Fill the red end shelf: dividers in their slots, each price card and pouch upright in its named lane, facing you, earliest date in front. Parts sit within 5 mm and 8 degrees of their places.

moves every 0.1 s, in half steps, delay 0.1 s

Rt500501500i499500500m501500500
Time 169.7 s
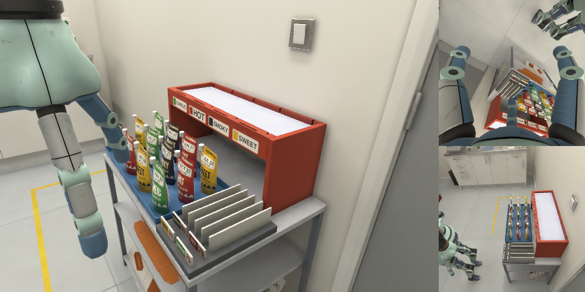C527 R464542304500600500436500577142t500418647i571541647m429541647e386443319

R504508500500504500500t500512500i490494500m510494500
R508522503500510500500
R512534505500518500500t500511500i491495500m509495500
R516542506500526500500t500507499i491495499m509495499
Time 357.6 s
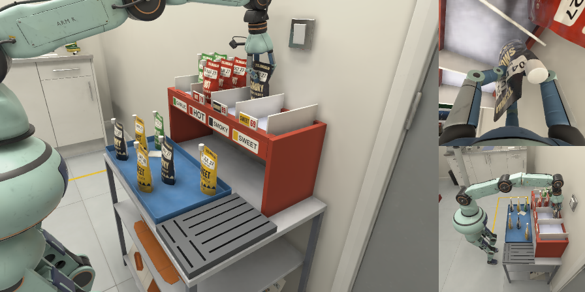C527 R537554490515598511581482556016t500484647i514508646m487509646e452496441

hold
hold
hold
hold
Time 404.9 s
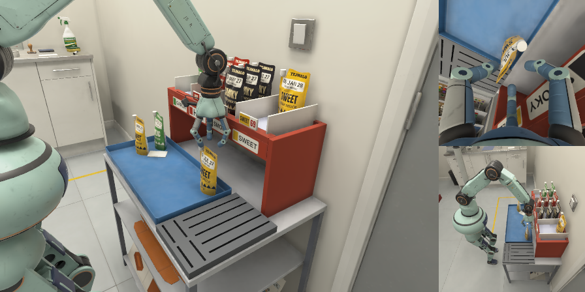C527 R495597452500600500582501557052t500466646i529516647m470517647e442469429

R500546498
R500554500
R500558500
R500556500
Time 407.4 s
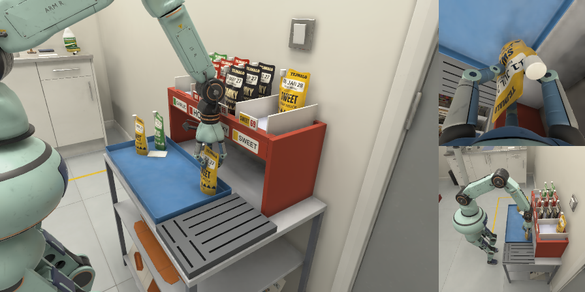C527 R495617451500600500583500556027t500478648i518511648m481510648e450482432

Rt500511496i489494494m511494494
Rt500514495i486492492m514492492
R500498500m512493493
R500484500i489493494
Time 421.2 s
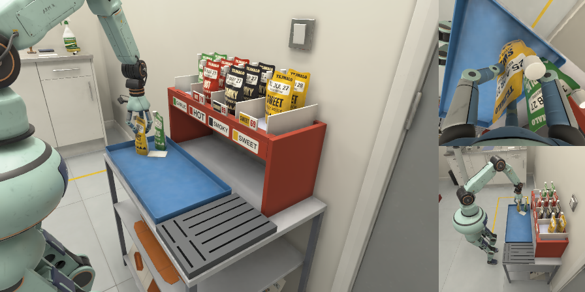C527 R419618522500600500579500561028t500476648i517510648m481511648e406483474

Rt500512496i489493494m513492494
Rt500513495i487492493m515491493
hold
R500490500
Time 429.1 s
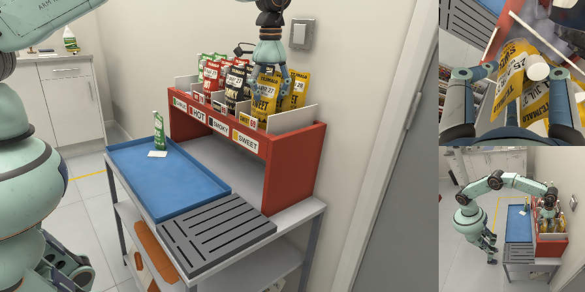C527 R536557446502600497579500561052t500466647i530517647m471517647e452480422

hold
hold
hold
R500482500t500502500i498499500m502499500
R498464500t500512500i489494500m510494500
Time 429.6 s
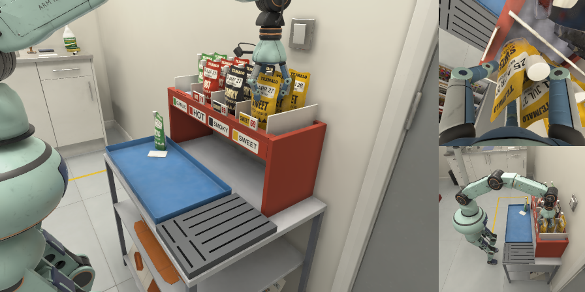C527 R536556446502600497579500561052t500466647i530517647m471517647e452480422

R498454500t500512500
R500450500t500512500i489494500m510494500
R500448500t500503499i497499499m503498499
R500446500t500505498i494497497m506496497
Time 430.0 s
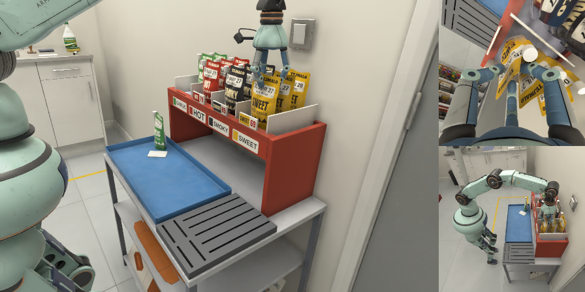C527 R535546446502600497579500561028t500479647i519511647m480512647e451478422

R494446501t500505500i496497500m504497500
R485448507t500503501i497498501m503498501
R460462516500498500500t500502501
R435482526500496502500t500501500i499499500m501499500
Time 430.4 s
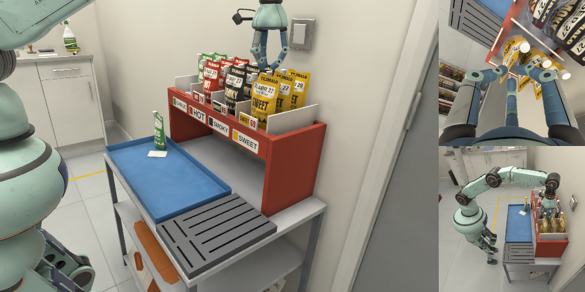C527 R533534447502600497579500561019t500483646i515509647m484509647e450476422

R414502534500494502500t500505498i494496497m506497497
R410522539500494500500t500502500i497498499m503499499
R410536541500494500500t500504498i494497497m506497497
R411544542502494502500t500506497i492496496m508495496
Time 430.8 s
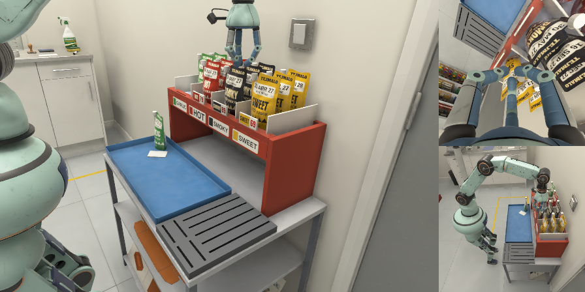C527 R514536455503600497576500564012t500486646i512506645m488507645e435460423

R418550540502494502500t500498501i502502502m498501502
R420556540500492502500i505503503
R421558542500492502500
R423560543502492502500
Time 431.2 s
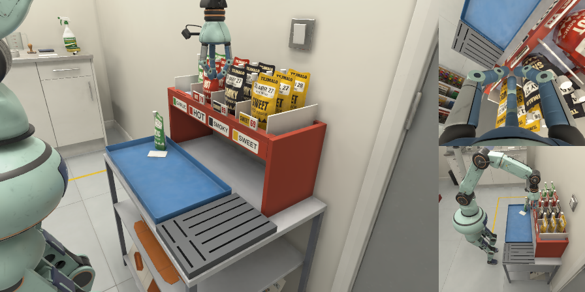C527 R496548463502600497573500569012t500485646i512507646m488507646e425452425

R425566543502492502500
R432566541500492502500
R434570542500492502500
R436572542502492500500
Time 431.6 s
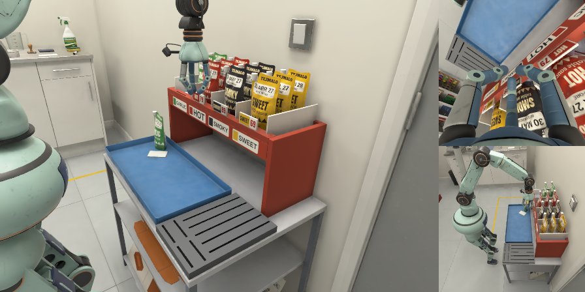C527 R480563473501600498568501573015t500484647i514508647m486508647e421451430

R438574542502492500500
R440574542502492502500
R439576544502490502500
R441576544502490500500
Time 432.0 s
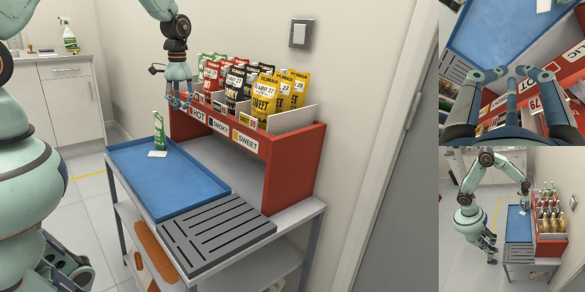C527 R465579482501600499564501577016t500484647i514508647m486508647e420455438

R442578542502492500500
R444580543502492500500
R446580543502492502500
R444582543500494502500
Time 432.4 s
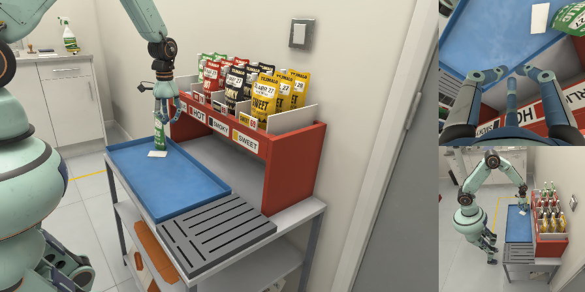C527 R453597492501600499558500581016t500484647i514508647m486508647e421463449

R448580543500494500500
R448580543502494500500
R448582543502494500500
R450582543502494500500
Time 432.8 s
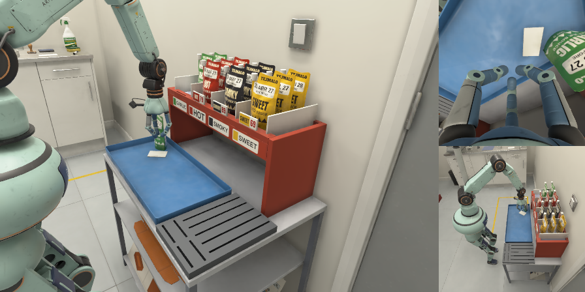C527 R441615501500600499555501584016t500484647i514508647m486508647e420475461

R456572536502496500500
R465558529502498500500
R480544524502498500500
R492532519
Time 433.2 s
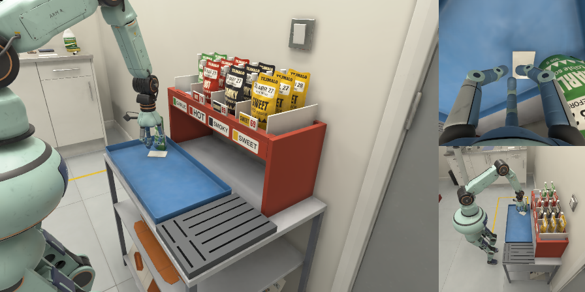C527 R432630508500600499552501585016t500484647i514508647m486508647e417488472

R502526518
R506526517
R505518509
hold
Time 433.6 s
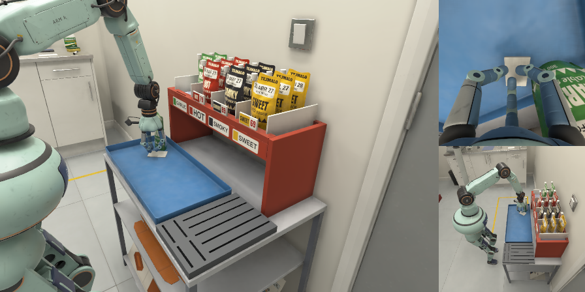C527 R432636512500600500552500585016t500484647i514508647m486508647e417495475

hold
hold
hold
R500508502
R500518504
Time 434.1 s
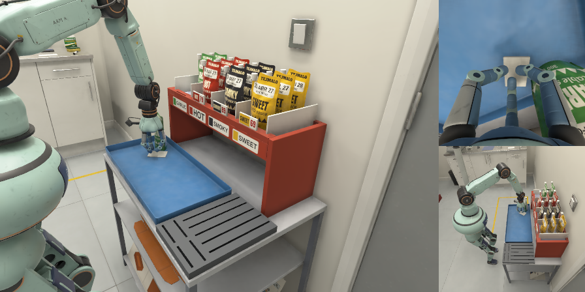C527 R432636512500600500552500585016t500484647i514508647m486508647e417496475

R498522504
R498518502
R499510492
R496508481
